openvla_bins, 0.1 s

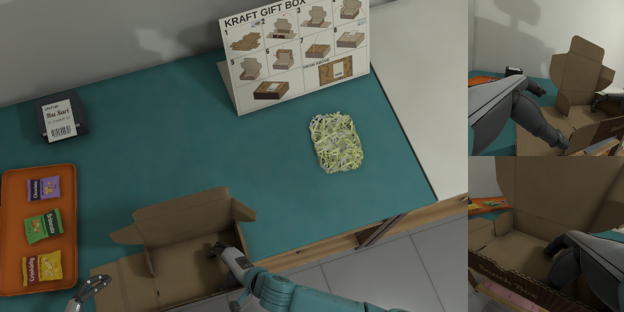R -45 292 1304, -50 42 76, -29 -90 31, 68, tips 15 6 124, 21 88 126, 4 89 125. L -292 349 1222, 79 -17 58, 27 96 -9, 96, tips 15 12 123, 21 -102 126, 4 -106 126. Base. Camera 1338, 0 -38 -93

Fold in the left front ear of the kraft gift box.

128 128 128 128 128 128 217 128 128 128 128 128 128 128 128 128 135 131 124 146 119 133 255 128 128 128 128 128 128 128 128 128 128 128 128
